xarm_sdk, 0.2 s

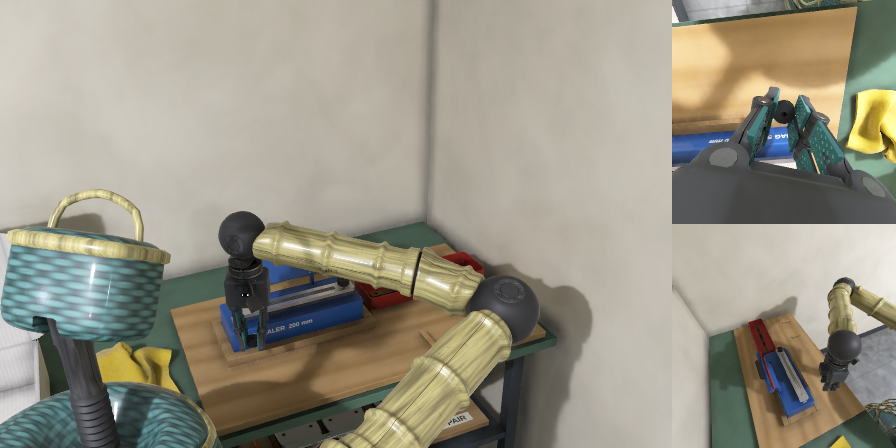R 535 23 942, 0 1 -100, -31 95 1, 23. Camera -472 -502 1777, 84 28 -47, 30 -95 -3
arm.set_servo_cartesian([534.7, 23.5, 942.0, 179.4, 0.2, -162.1])
arm.set_gripper_position(171)

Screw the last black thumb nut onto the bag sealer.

arm.set_servo_cartesian([553.6, 38.8, 971.8, 179.6, 0.1, -153.7])
arm.set_gripper_position(0)
